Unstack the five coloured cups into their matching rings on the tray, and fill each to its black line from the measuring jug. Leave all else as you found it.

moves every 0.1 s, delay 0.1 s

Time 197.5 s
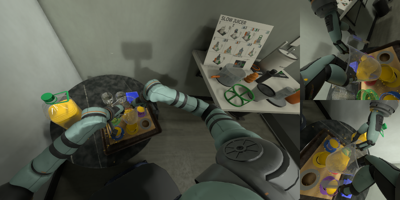C556 R506627320528594521404528502045t512511605i517567605m504569605e586592299 L480631308500600508452507413000t514465604i518455605m504454604e421606230 E471539

hold
hold
hold
hold
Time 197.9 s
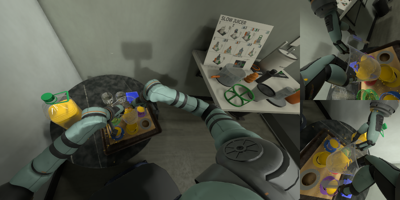C556 R506627320528594521404528502045t512511605i517567605m504569605e586592299 L480631308500600508452507413000t514465604i518455605m504454604e421606230 E471539

hold
hold
hold
Rt503535490i500476495m500485497
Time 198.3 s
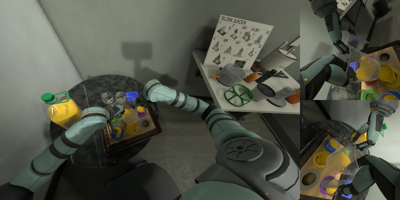C556 R506627320528594521404528502045t512511605i517567605m504569605e586592299 L480631308500600508452507413000t514465604i518455605m504454604e421606230 E471539

hold
hold
hold
Lt503472485
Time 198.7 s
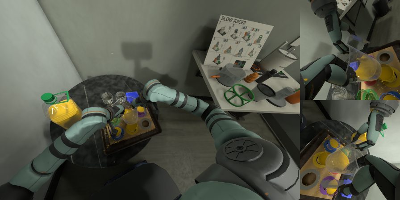C556 R506627320528594521404528502045t512511605i518567606m504569606e586592299 L480631308500600508452507413000t514465604i518455605m504454604e421606230 E471539

hold
hold
hold
hold
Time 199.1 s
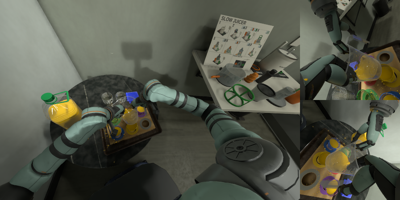C556 R506627320528594521404528502045t512511605i518567606m504569606e586592299 L480631308500600508452507413000t514465604i518455605m504454604e421606230 E471539

R500497498500500501500
hold
hold
hold
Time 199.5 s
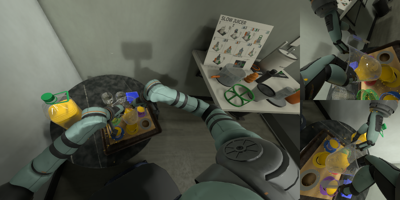C556 R509629319527594521404528502045t513511605i518567606m504569606e590594298 L483633307500600508452507413000t514465604i518455605m504454604e424608230 E471539

L499498499
hold
hold
hold
